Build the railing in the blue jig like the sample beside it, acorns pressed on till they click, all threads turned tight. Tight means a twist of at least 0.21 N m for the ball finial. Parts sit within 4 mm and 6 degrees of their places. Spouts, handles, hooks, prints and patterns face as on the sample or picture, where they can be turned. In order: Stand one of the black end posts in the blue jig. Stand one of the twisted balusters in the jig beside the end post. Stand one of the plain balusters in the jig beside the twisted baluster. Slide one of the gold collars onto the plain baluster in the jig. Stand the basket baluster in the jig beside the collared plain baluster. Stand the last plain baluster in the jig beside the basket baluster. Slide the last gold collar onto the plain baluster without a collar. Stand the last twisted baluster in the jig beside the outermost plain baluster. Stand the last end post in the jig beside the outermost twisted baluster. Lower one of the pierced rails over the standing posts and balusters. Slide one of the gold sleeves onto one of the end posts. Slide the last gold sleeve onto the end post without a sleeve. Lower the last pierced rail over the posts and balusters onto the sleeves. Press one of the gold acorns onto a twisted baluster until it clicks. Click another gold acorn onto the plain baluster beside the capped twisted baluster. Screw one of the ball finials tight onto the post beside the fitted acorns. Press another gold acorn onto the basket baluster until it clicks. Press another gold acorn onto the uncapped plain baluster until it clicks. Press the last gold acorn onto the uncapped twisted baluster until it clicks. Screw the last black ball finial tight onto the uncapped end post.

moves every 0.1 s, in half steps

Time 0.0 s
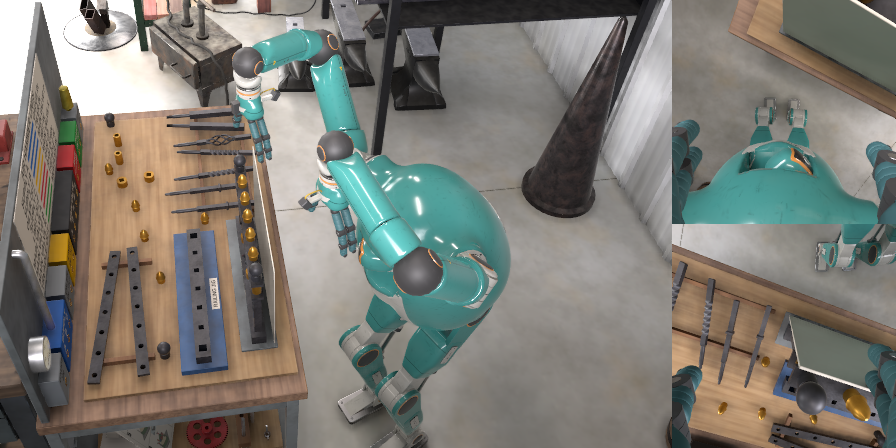C547 R470822622501600500554499416126t500425646i512574647m488574647e513789677 L519811538500600500445500584126t500575645i512426647m488426647e559776479

hold
R502492501e510486498 L502492501e492502500
R502476501499500502500e527460494 L503476503499500502500e481502498
R503460503e536438494 L505460503e480490503
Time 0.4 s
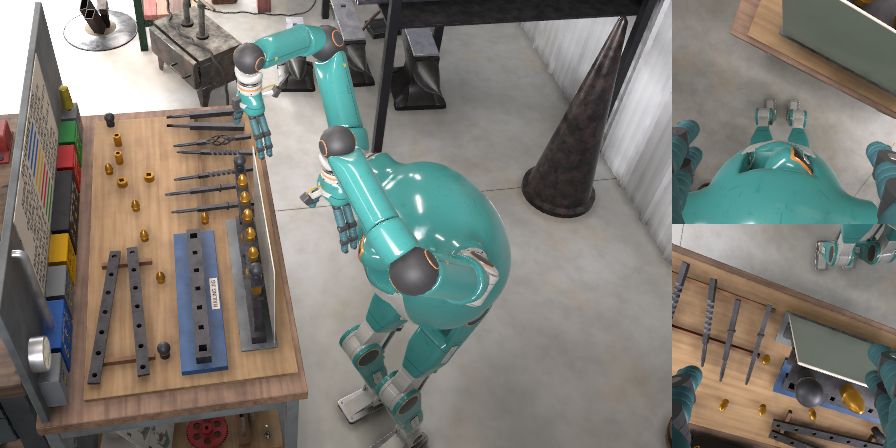C547 R471818622500600499554499416126t500425646i512574647m488574647e516785677 L519807538499600500445500584126t500575645i512426647m488426647e557776479

R505448503499500502500e533428492 L507448503499500502500e485480506
R504444501e527428492 L505444503e492474510
R502454501e518436496 L500454502e498472511
R500460500e514438497 L498460500e504472509
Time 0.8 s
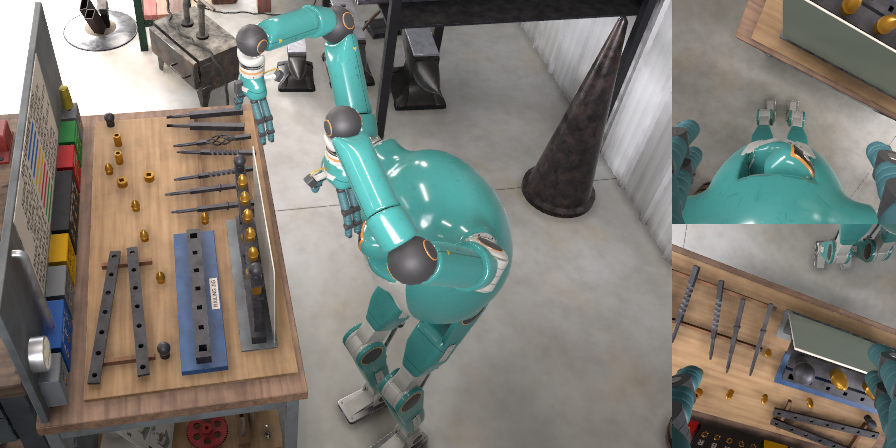C547 R472807623499600498554499416126t500425646i512574647m488574647e522770675 L520796539498600499445500584126t500575645i512426647m488426647e555770481

R498466499e511436493 L496468499e506478509
R493480497501500498500e508438490 L493482496501500498500e508486506
R490500494503500497500e501460485 L490500492503500495500e498506500
R493510496501500498500e495486489 Le491514498
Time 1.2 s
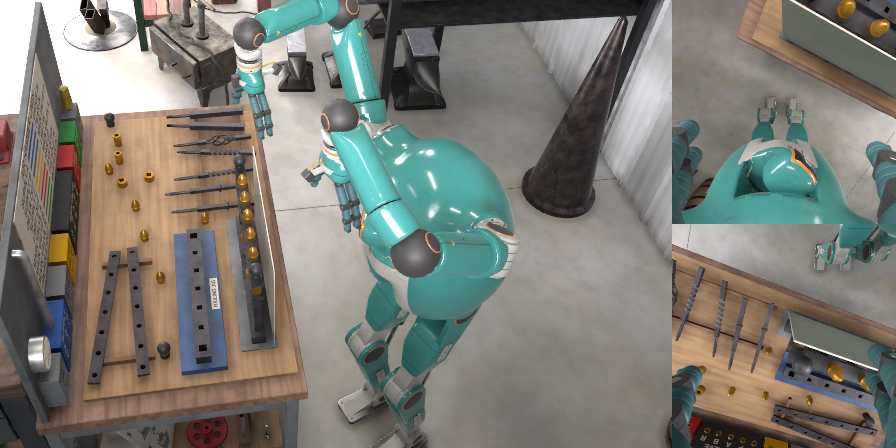C547 R471803622500600499554500416126t500425646i512574647m488574647e524757673 L519792538499600500446500584126t500575645i512426647m488426647e556767483

R496508499
hold
hold
L509498494
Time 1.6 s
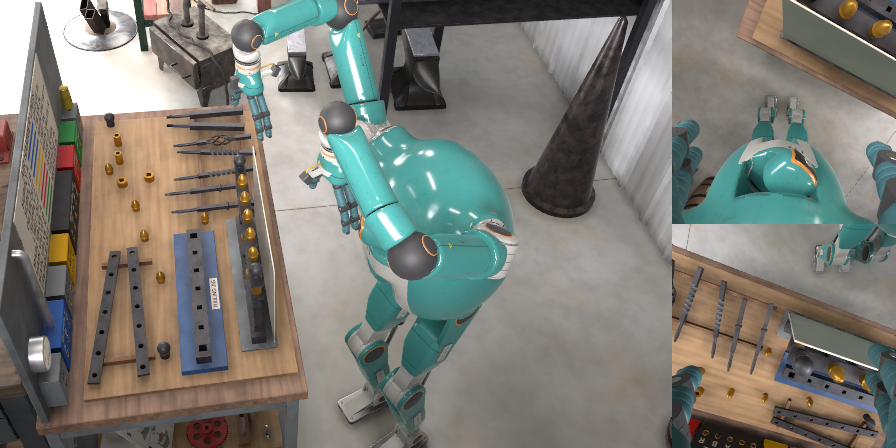C547 R470804622501600499554499416126t500425646i512574647m488574647e523757673 L519793538500600500445500584126t500575645i512426647m488426647e555769482

L516500482e527488482
L529500465e550480466
L544498451e570474457
L557500436e589476449
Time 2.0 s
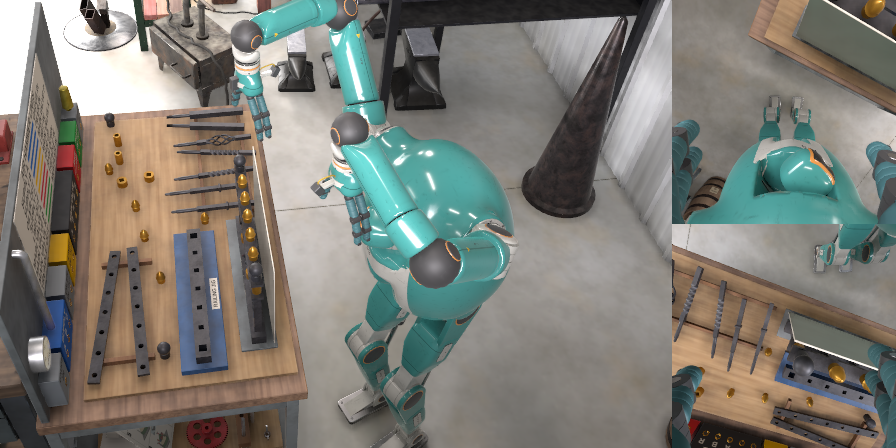C547 R470804622501600499554499416126t500425646i512574647m488574647e523758673 L526793529500600500445500584126t500575645i512426647m488426647e565765476

L564496430e606472451
L563500426e607484457
L565498425e599498459
L563500426e587514459
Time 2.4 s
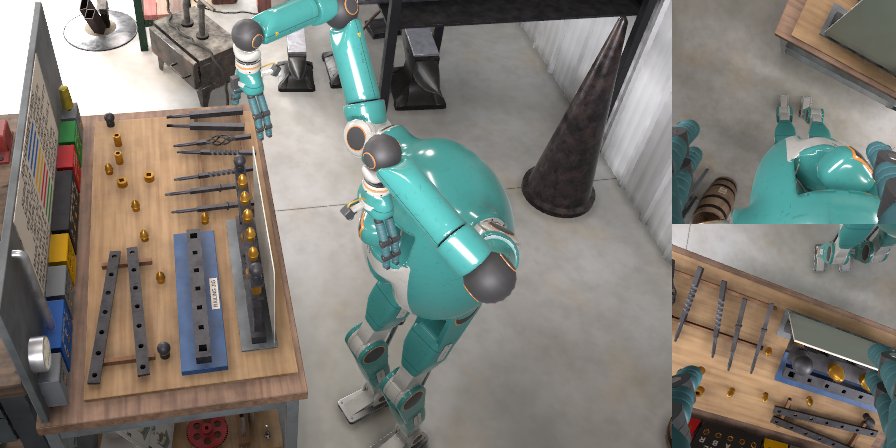C547 R470804622501600499554499416126t500425646i512574647m488574647e524757673 L541793513500600501445499584126t500575645i512426647m488426647e588762465

L561502428
L557496436
L549496444
L534500461
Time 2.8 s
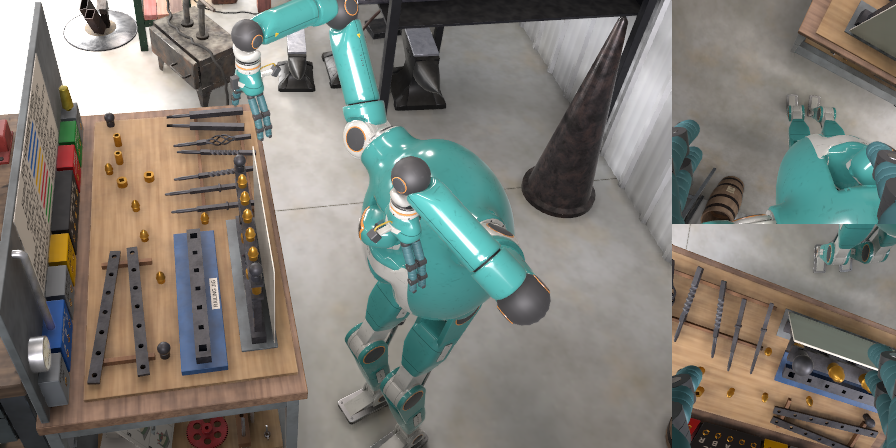C547 R470804622501600499554499416126t500425646i512574647m488574647e523757673 L551793500500600501445499584126t500575645i512426647m488426647e603768458

L519500477
L508500490
hold
hold
hold
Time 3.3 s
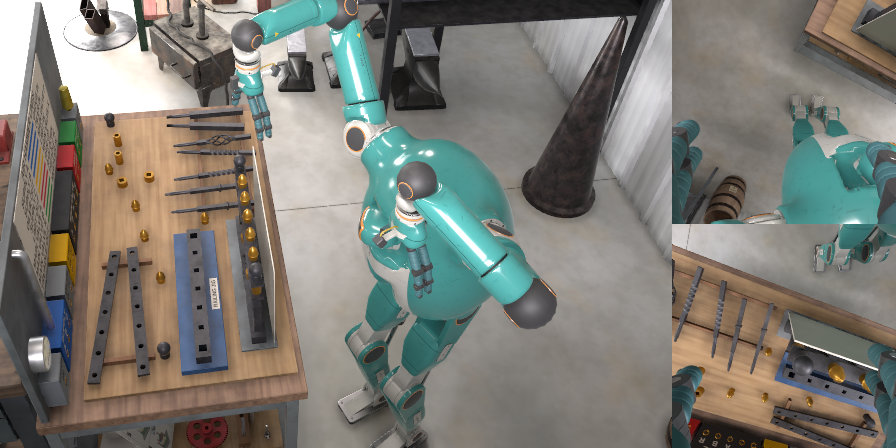C547 R470804622501600499554499416126t500425646i512574647m488574647e523757673 L554793497500600500445500584126t500575645i512426647m488426647e606769457

B499498502
B498493505
B497488509
L499498504 B496483512
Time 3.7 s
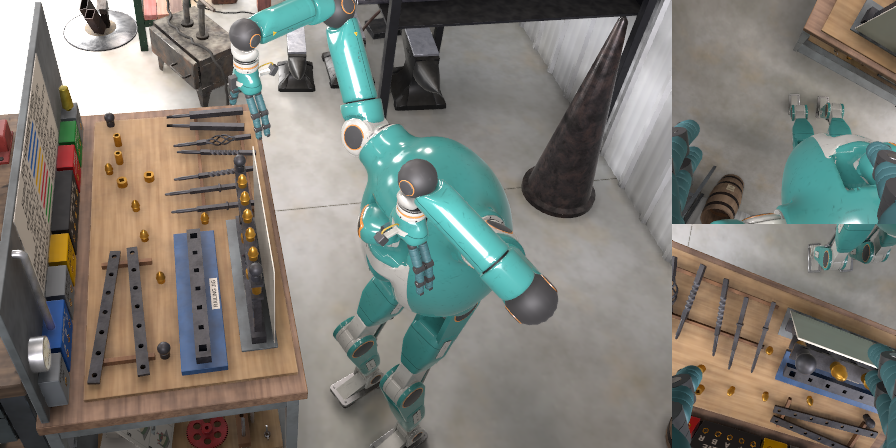C547 R469804622500600500556499417126t500425646i512574647m488574647e521757674 L554793499500600500444500583126t500575645i512426647m488426647e607769460

B495478515
B494474518
B493471521
B493469523
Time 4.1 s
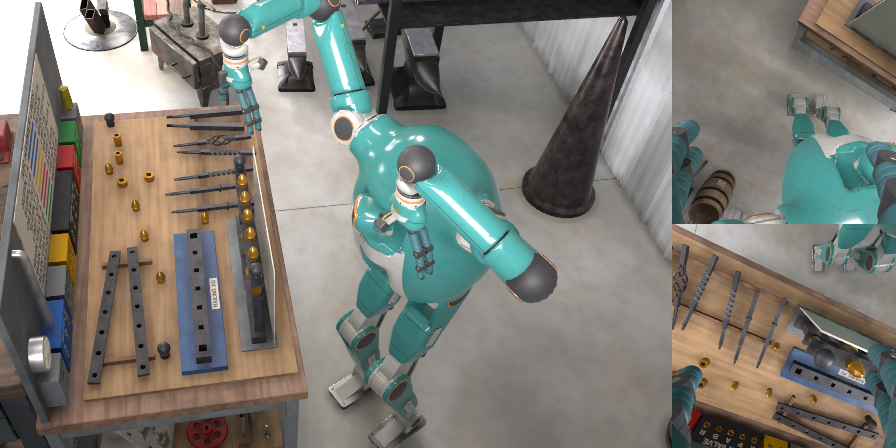C547 R462804628501600500561499421126t500425646i512574647m488574647e512757681 L555793510500600500439500579126t500575645i512426647m488426647e610769472

B492466525
B492465526
B492464526
B491463527
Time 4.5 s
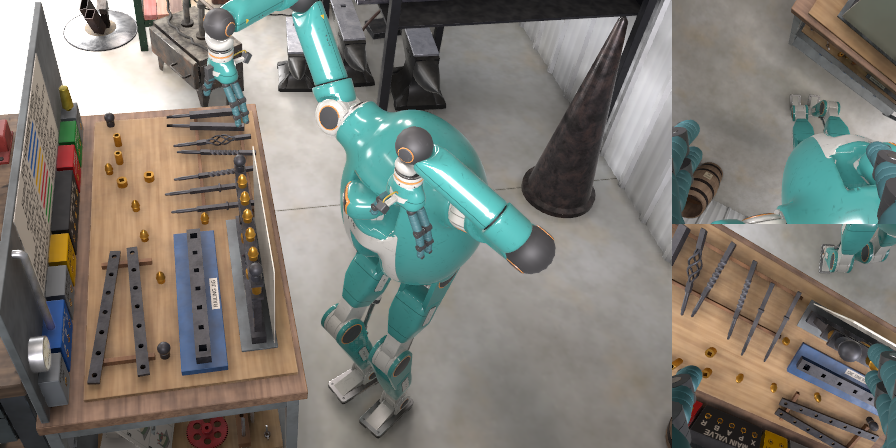C547 R452804633501600500567499426126t500425646i512574647m488574647e499757690 L555793523500600500433500574126t500575645i512426647m488426647e612769489

B491463527
B492465526
B493467524
B493469522
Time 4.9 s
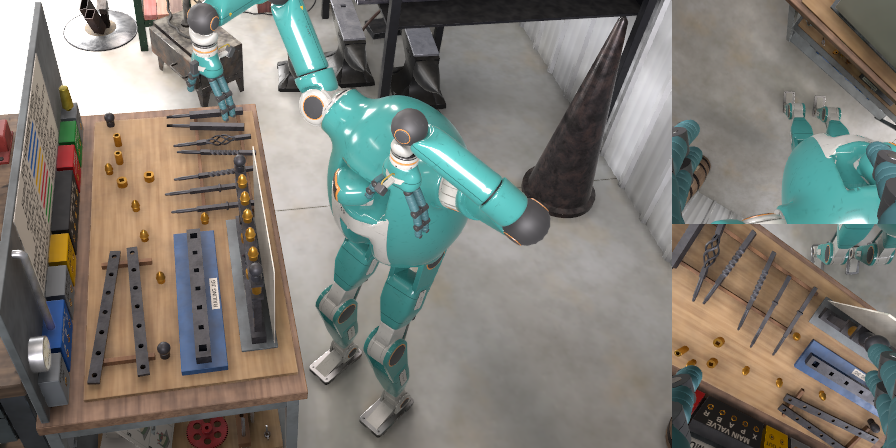C547 R444804637501600500572499430126t500425646i512574647m488574647e484757698 L554793534500600500428500569126t500575645i512426647m488426647e614769507

B493472520
B494475518
B495479515
B496484512
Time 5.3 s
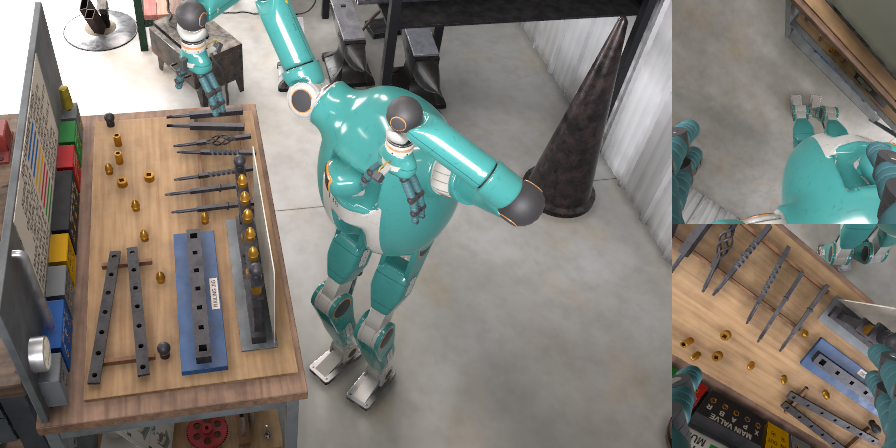C547 R437804640501600499576499435126t500425646i512574647m488574647e474757703 L552793544500600500424500565126t500575645i512426647m488426647e614769519

B497489508
B498494505
hold
hold
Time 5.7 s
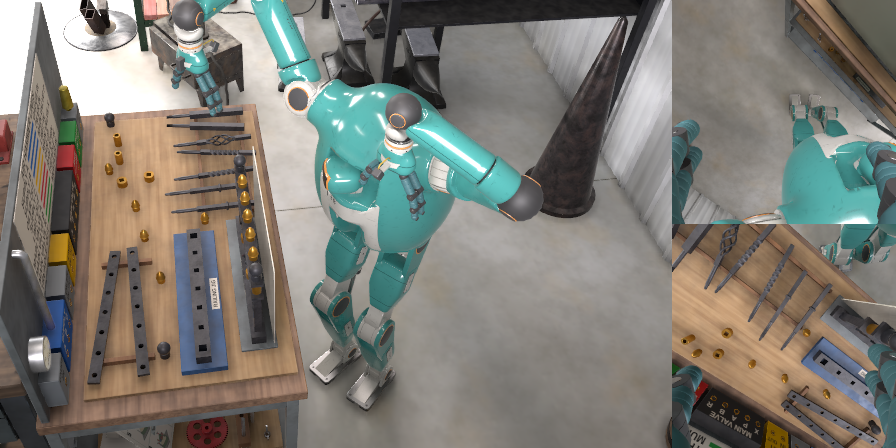C547 R435804640501600500577499436126t500425646i512574647m488574647e471757705 L552793546500600500423500564126t500575645i512426647m488426647e614769523

hold
hold
hold
hold
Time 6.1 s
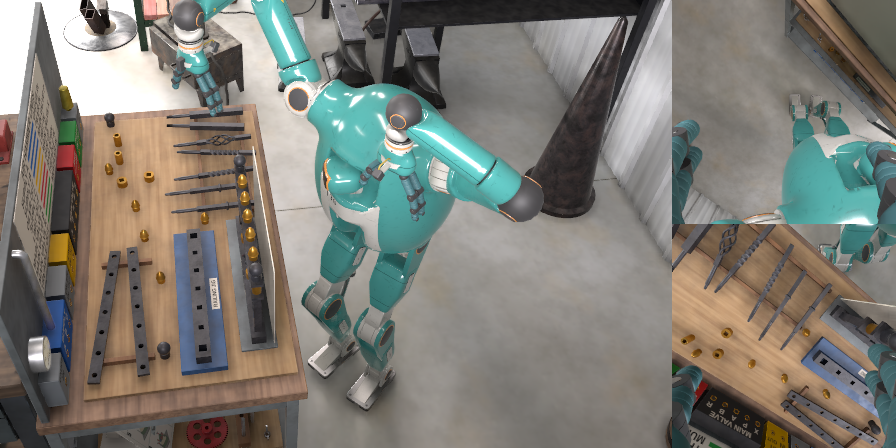C547 R435804640501600500577499436126t500425646i512574647m488574647e471757705 L552793546500600500423500564126t500575645i512426647m488426647e614769523

hold
hold
R500504504500496500500t500506500i500494500m500494500e491510507
R497508510498492498500t500512500i500488500m500488500e479522517
R497516518498484496500t500511500i500489500m500489500e468538528
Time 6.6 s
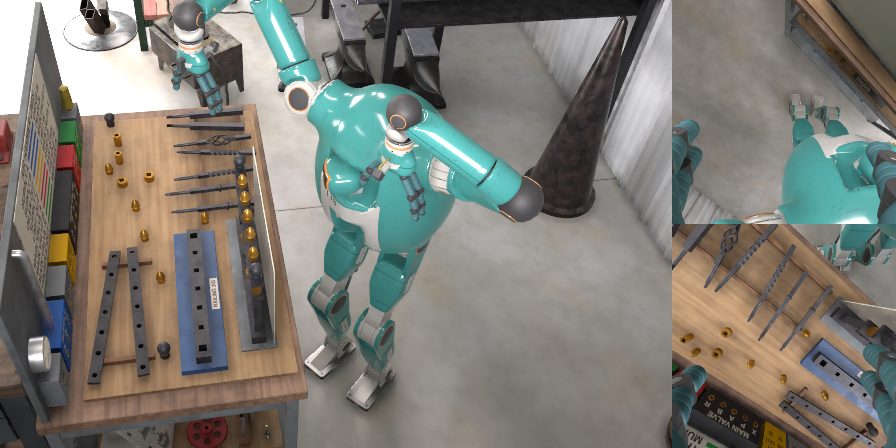C547 R435805641501600499579498438119t500431646i512567647m488567647e469760706 L552793546500600500423500564126t500575645i512426647m488426647e614769523

R496524526498476494500t500509499i500490499m500490499e470544532
R494530532499470492500t500507500i500489500m500489500
R493532536497466492500t500506500i500489500m500489500
R495534536496464494500t500506500i500488500m500488500
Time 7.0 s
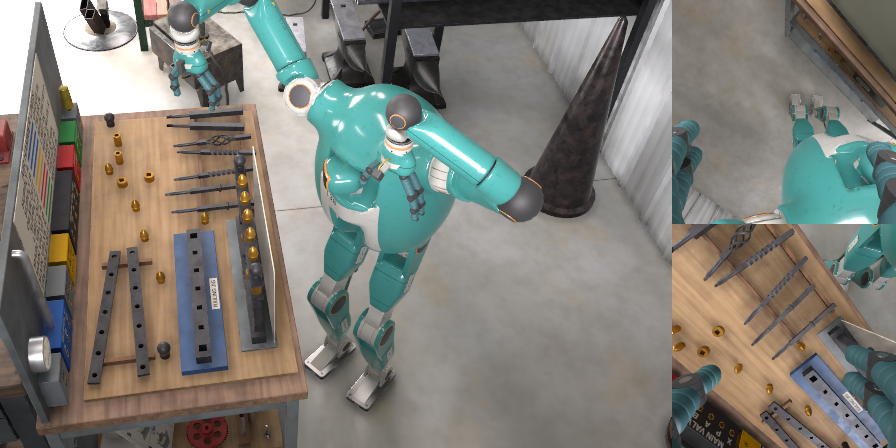C547 R434810647506600498588494454098t500441646i512556647m488556647e464769714 L552793546500600500423500564126t500575645i512426647m488426647e614769523

R495534536496464494500t500507500i500489500m500489500
R493534538499464492500t500507500i500489500m500489500
R493534538499466492500t500508500i500488500m500488500
R493534538499466492500t500508500i500495500m500495500
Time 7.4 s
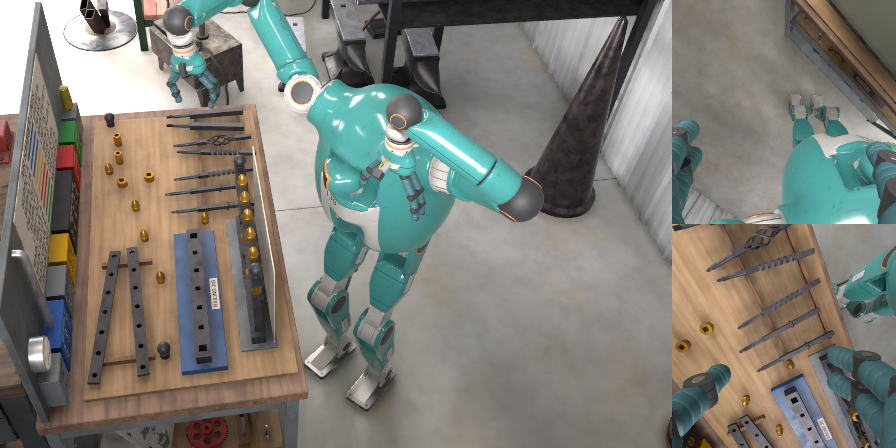C547 R433818656513599498598486483074t500450646i512541647m488541647e466772718 L552793546500600500423500564126t500575645i512426647m488426647e614769523

R493534538497464492500t500509500i500495500m500495500
R493534538497464492500t500509500i500496500m500496500
R493534536496464494500t500509500
R493534536498464494500t500504499i500495499m500495499
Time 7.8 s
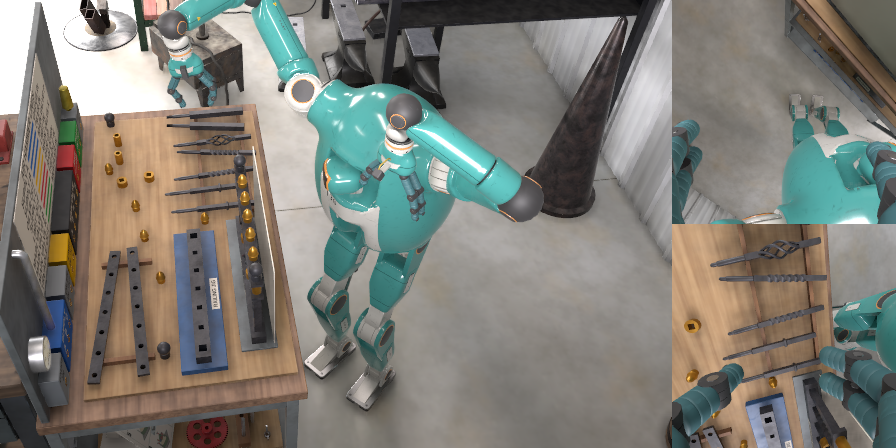C547 R432825663519598499598481506060t500459646i512536647m488536647e468774721 L552793546500600500423500564126t500575645i512426647m488426647e614769523

R493534538499464492500t500518496i500484497m500484497
R495532538497464492500t500504499i500497499m500497499
R495534536497464492500t500499501i500504501m500504501
R493534536498464494500
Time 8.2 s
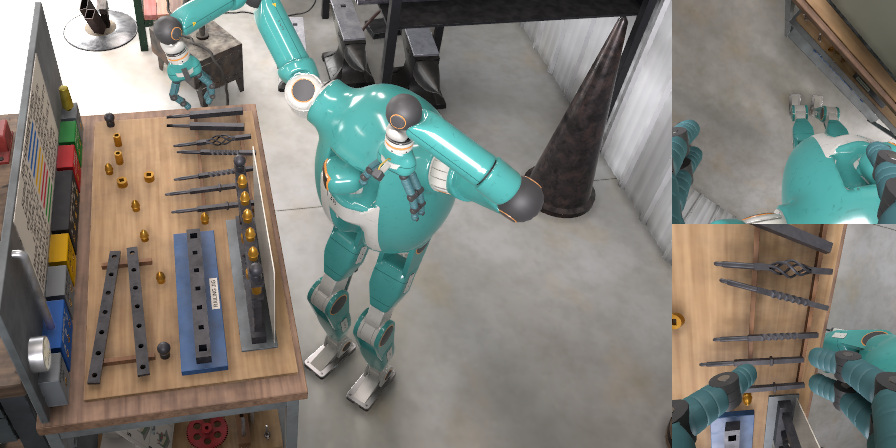C547 R430833672525597502590475536044t500468645i512529646m488529646e469776723 L552793546500600500423500564126t500575645i512426647m488426647e614769523

R493534536496464494500t500496501
R493534538497464492500m500502500
R493534538497464492500
R493538538496464494500
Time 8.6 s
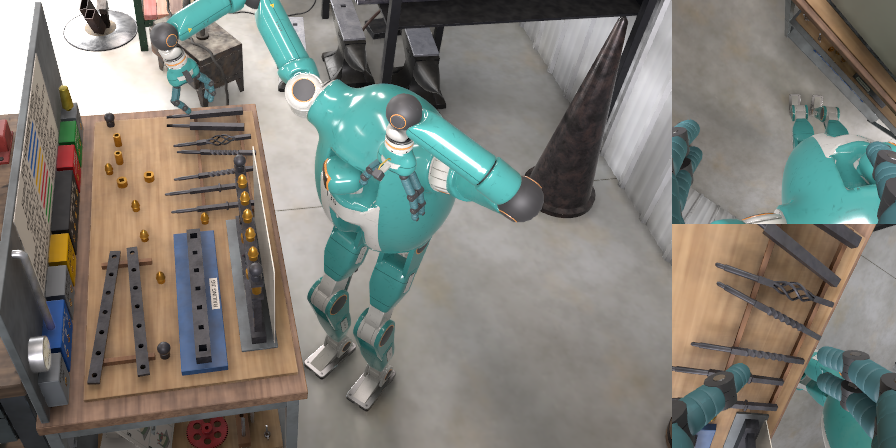C547 R429841680530595507575472560053t500464646i512534647m488534647e468777724 L552793546500600500423500564126t500575645i512426647m488426647e614769523

R495542538494466496500
R495548542490466495500
R495550544488466495500
R495552546488466495500
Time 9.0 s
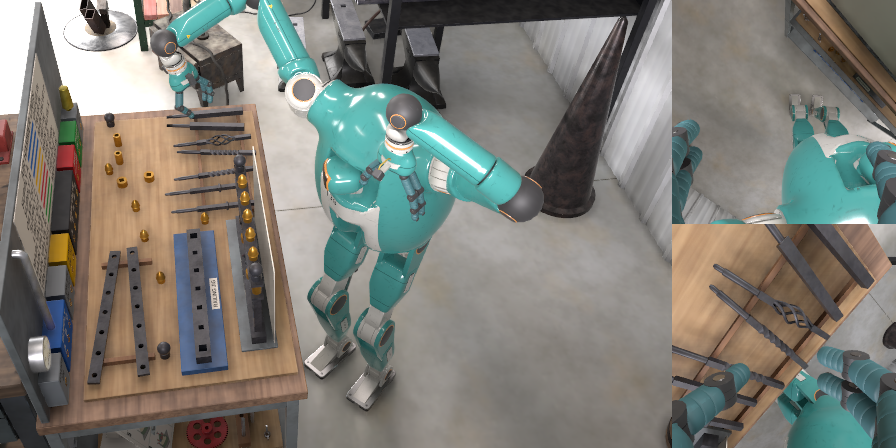C547 R428851689531595508556475579053t500464646i512534647m488534647e469778725 L552793546500600500423500564126t500575645i512426647m488426647e614769523

R495554544486466497500
R495554544486466497500
R497550544486466497500
R499546544486466497500
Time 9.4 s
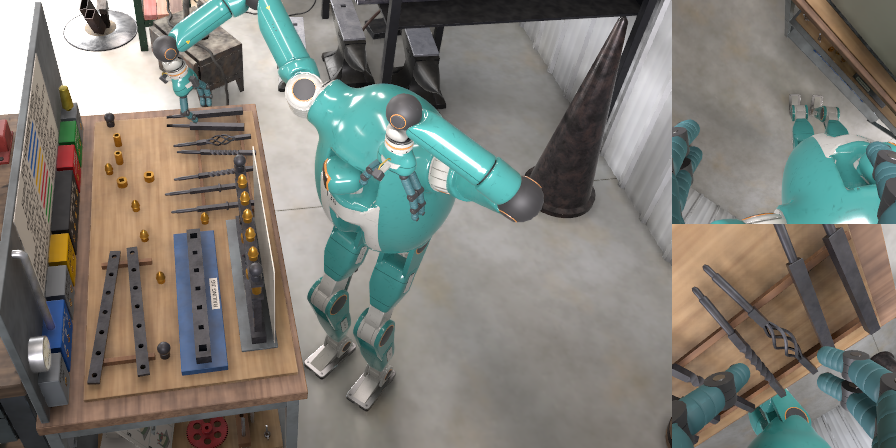C547 R427863698532595506533483593053t500464646i512534647m488534647e470780726 L552793546500600500423500564126t500575645i512426647m488426647e614769523

R501542546486466499500
R503536544484468501500
R505532542484470501500e515512515
R505530536486474501500
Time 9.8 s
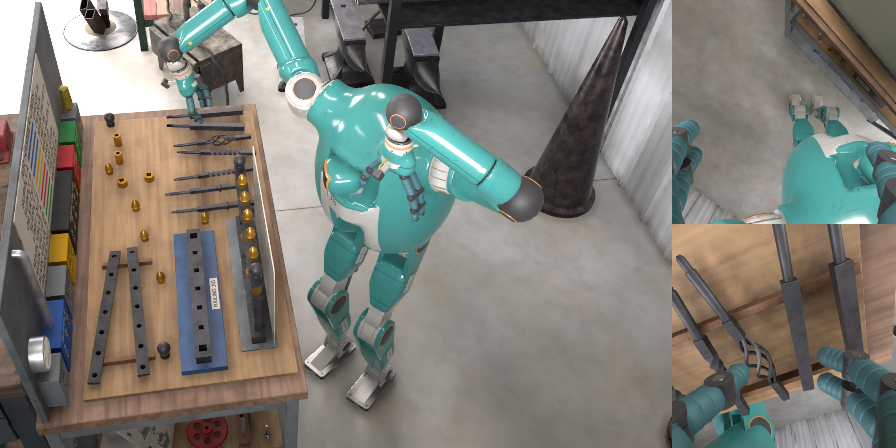C547 R427871708531595502510494599053t500464646i512534647m488534647e472782728 L552793546500600500423500564126t500575645i512426647m488426647e614769523

R504530528490480499500
R503522516494488500500
R502514506
R502506502
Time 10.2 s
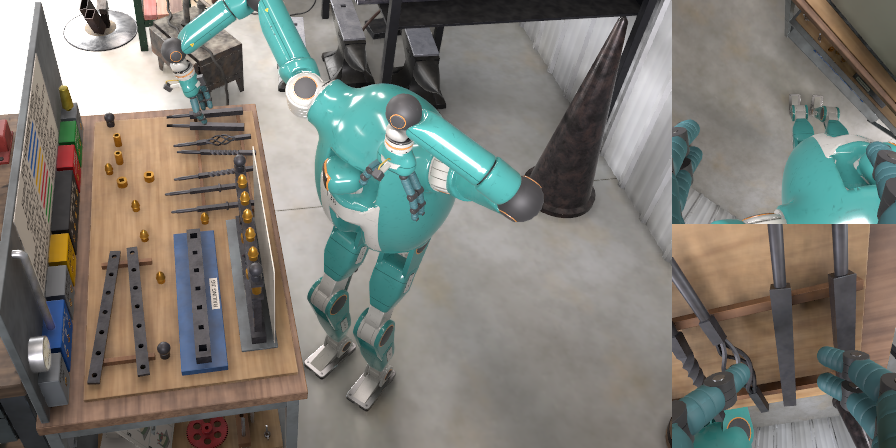C547 R428876712531595500500500600053t500464646i512534647m488534647e472783729 L552793546500600500423500564126t500575645i512426647m488426647e614769523

R500502500
hold
hold
R496524500500496500500t500509500i500491500m500492500
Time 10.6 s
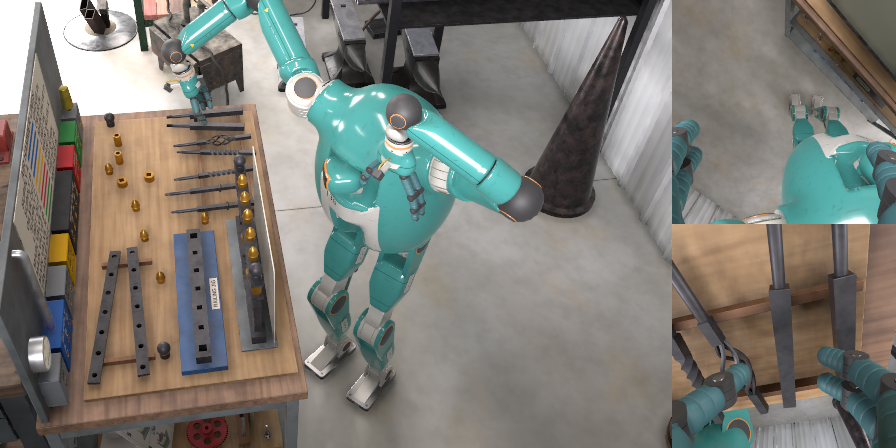C547 R428877712531595500500500600053t500464646i512534647m488534647e472783729 L552793546500600500423500564126t500575645i512426647m488426647e614769523

R492548501t500512500i500488500m500488500
R494552502500496500500t500512500i500488500m500488500
R496544500t500513500i500487500m500488500
R500530500t500512500i500488500m500488500
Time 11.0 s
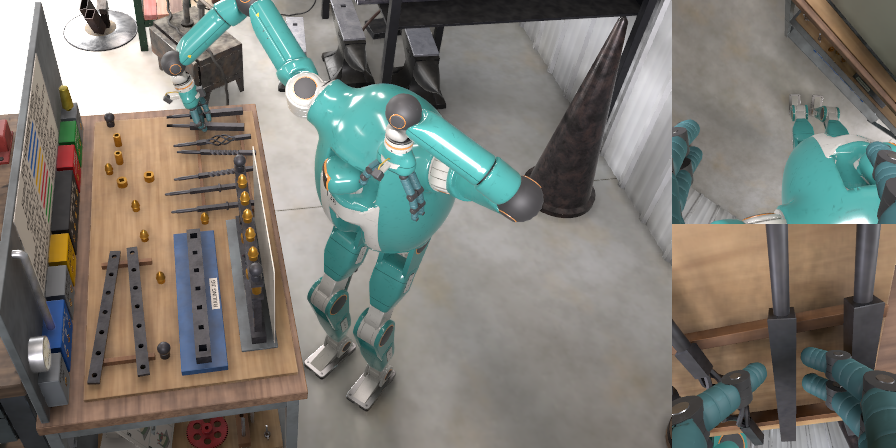C547 R426887712531595501498500600027t500478646i512521647m488522647e465785727 L552793546500600500423500564126t500575645i512426647m488426647e614769523

R502516500t500506498i500495498m500495499
R500506500t500520491i500483494m500483494
Rt500532481i500474487m500474488
Rt500539473i500467482m500468483
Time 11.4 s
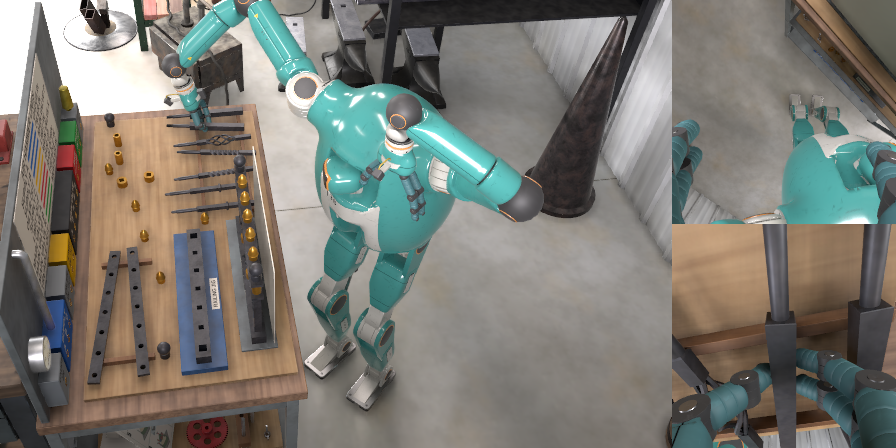C547 R427889712531595501498500600012t500485644i512514646m488514646e464786727 L552793546500600500423500564126t500575645i512426647m488426647e614769523

R500500500t500540471i500467481m500468482
Rt500539472i500467482
Rt500538473
hold
R500498500
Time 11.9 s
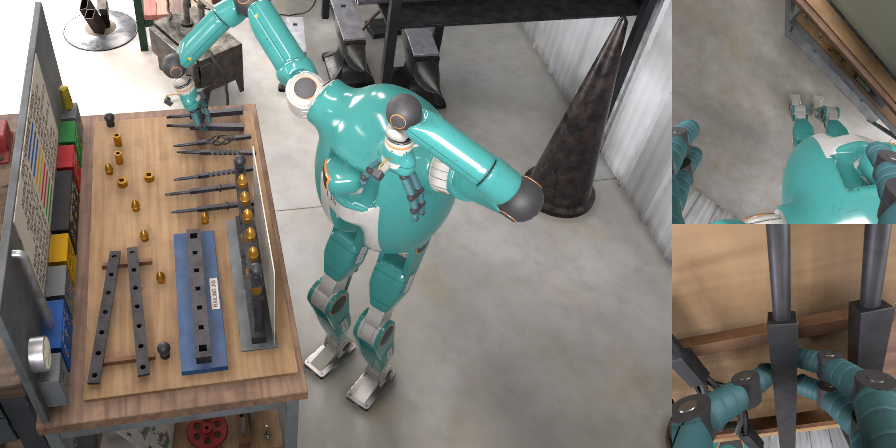C547 R427889712531595501498500600011t500486644i512514646m488514646e464786727 L552793546500600500423500564126t500575645i512426647m488426647e614769523

R500490500
R500478500
R500458500e523494512
R502444500e529492514
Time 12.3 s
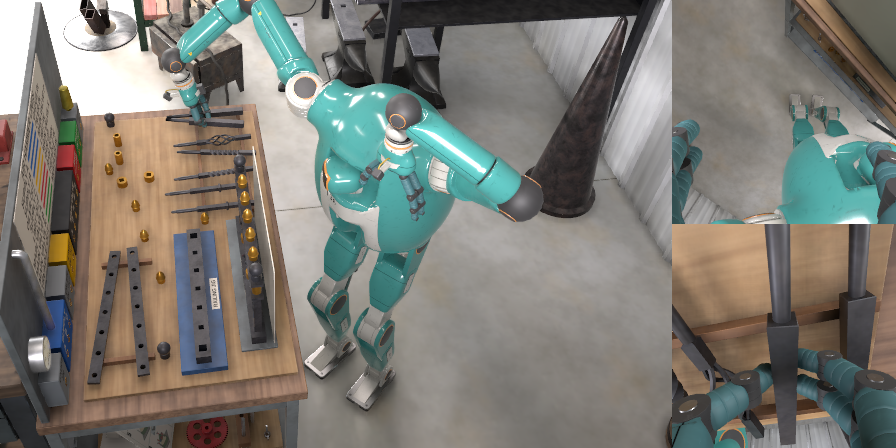C547 R426883712531595501498500600011t500486644i512514646m488514646e467785728 L552793546500600500423500564126t500575645i512426647m488426647e614769523

R500442500e527490510
R500450500
R500470498
hold
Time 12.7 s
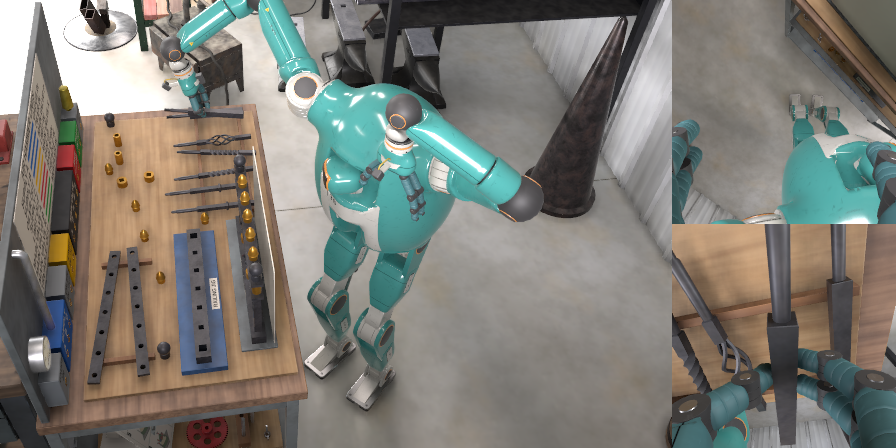C547 R427875712530595501497500600011t500486644i512514646m488514646e472783729 L552793546500600500423500564126t500575645i512426647m488426647e614769523

R500498500
hold
R500496498
R499494488498498500500
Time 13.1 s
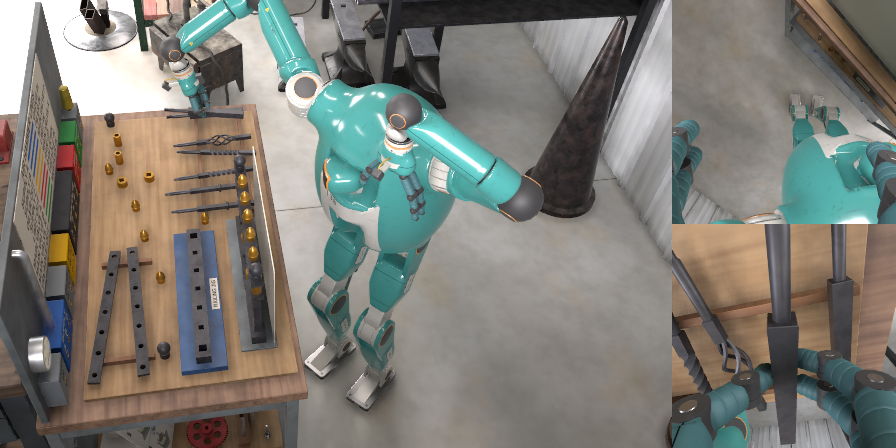C547 R427875712531595501497500600011t500486644i512514646m488514646e472783729 L552793546500600500423500564126t500575645i512426647m488426647e614769523

R500492472496496502500
R500490446491490507500
R500484422487486511500
R499480406485482513500t500537475i500468482
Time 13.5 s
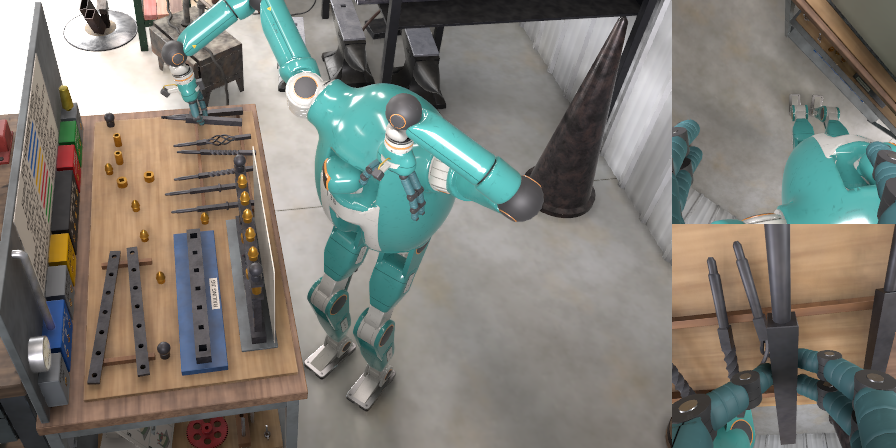C547 R426872698524597496489507599011t500486644i512514646m488514646e473783730 L552793546500600500423500564126t500575645i512426647m488426647e614769523

R499480398483480513500e498510504
R500480392481478515500e494514504
R500478392481478515500e486512499
R500478392481480515500e478510494
